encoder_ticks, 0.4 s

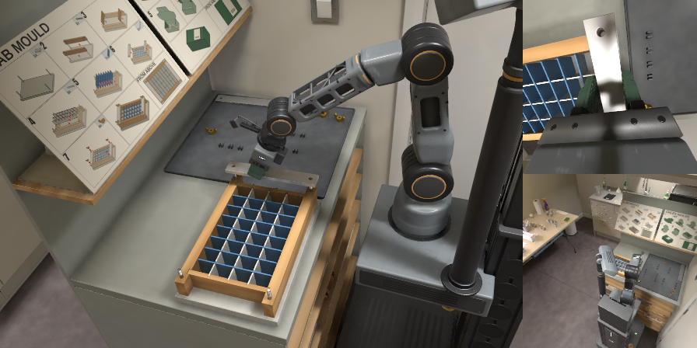R joints -13 0 123 -8 33 17, 466 79 128, 41 2 -91, 4 -100 0, 38. Torso joints 439. Base. Camera 18 934 968, 34 -66 -67, -92 -37 -10
1900,2050,3452,1957,2422,2236,38,439,0,0,2048

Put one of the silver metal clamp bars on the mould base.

1902,2059,3462,1959,2404,2226,0,439,0,0,2048
